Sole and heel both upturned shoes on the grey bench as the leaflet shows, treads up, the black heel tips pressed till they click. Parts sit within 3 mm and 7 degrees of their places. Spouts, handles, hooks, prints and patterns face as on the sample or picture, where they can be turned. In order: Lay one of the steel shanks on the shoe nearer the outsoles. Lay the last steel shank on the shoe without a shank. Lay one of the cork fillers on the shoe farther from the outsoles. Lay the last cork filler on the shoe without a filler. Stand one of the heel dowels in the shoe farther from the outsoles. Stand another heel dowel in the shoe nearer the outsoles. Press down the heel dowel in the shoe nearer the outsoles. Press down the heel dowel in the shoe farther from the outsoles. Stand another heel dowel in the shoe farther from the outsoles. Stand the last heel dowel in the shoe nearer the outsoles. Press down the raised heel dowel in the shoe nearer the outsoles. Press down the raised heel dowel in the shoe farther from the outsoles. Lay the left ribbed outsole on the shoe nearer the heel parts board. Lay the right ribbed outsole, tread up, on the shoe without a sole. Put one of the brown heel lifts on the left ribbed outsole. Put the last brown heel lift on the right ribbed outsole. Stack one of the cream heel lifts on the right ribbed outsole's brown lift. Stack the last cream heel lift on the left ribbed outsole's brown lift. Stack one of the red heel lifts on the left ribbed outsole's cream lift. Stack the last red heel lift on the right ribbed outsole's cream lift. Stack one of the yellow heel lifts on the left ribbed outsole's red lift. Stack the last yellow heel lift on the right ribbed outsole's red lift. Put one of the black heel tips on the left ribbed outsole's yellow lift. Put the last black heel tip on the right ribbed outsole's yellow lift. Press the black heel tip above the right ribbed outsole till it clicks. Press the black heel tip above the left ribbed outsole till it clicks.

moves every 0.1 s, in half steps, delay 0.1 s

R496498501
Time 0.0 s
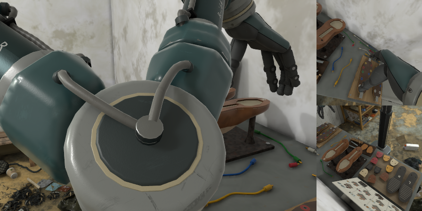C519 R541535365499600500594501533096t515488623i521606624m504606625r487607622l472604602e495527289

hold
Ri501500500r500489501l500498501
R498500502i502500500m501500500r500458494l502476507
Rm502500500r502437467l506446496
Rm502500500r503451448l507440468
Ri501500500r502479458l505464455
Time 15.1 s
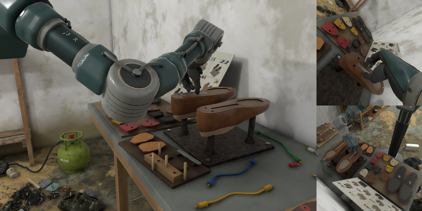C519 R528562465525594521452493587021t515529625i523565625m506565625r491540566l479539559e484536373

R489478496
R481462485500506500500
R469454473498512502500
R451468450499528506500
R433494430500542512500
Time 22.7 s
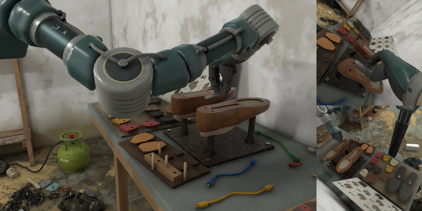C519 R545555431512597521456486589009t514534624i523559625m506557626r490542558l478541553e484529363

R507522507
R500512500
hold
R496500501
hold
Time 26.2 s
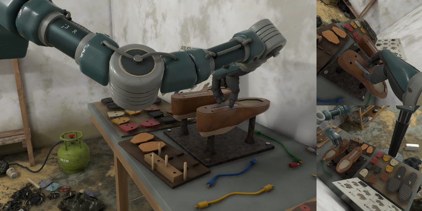C519 R548562433511598518447490584022t515528624i523565625m506565625r490541564l478541558e488529370

R496494501r500499501
R496484499r500499501
R498476500t501499500l501499501
R496472501t499504500
R496478503
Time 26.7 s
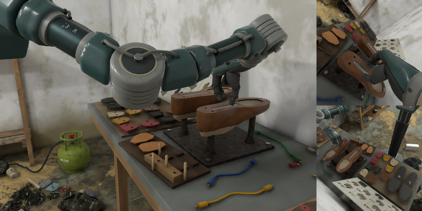C519 R548559433511598518447490584025t517524625i523565625m506565625r490540566l479539559e488529370

R496488501t498504500
hold
hold
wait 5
R498504498492500501500
R501510494485500505500
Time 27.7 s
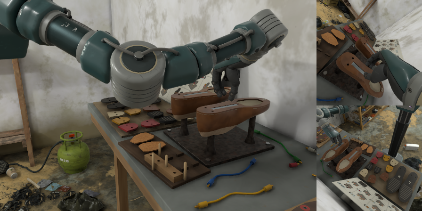C519 R548557433511598518447490584021t515529625i523565625m506565625r490540566l479539559e488527370

R504514489475500508500
R506518489471502509500
R505518491473502507500
R501516496479500506500
R500508500488500502500
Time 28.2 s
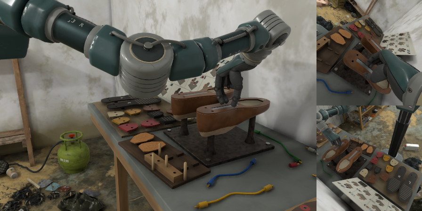C519 R549562429504600498448504585021t515529625i523565625m506565625r490540566l479539559e492524376

R500502502
R500500502
R500500502500500500500
R500494502
R498488500
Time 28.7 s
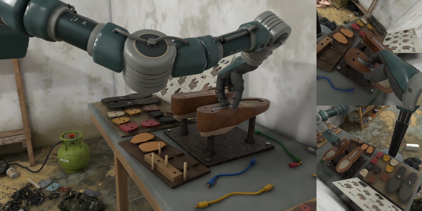C519 R550563429503600493448508585021t515529625i523564625m506565625r490540566l479539559e493523378

R496488501
hold
hold
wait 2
Rt500499500i500502501m500499500
Rt500490501i499512502m500492494
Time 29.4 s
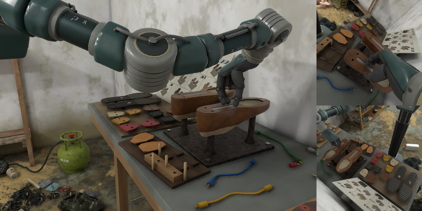C519 R550561429503600493448508585021t515529625i523565626m506565625r490540566l479539559e493523378

Rt500476502i497526502m499480476
Rt500466500i496532499m500480459
Rt501470497i495527496m500489464
Ri494515496m501500477
Rt500492498m501501490
